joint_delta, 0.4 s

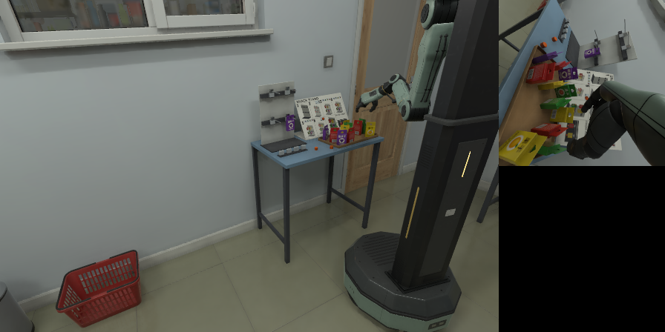R joints 24 3 110 42 -81 -103, 592 -82 197, 58 -19 -79, 33 94 2, 44, tips 20 13 149, 20 99 150, 8 53 90, -13 48 80. Torso joints 783. Base. Camera -875 985 622, 89 -16 -43, -21 -98 -8

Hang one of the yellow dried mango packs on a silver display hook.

R564497432511540438501t500500500i500500500m500500500r500500500
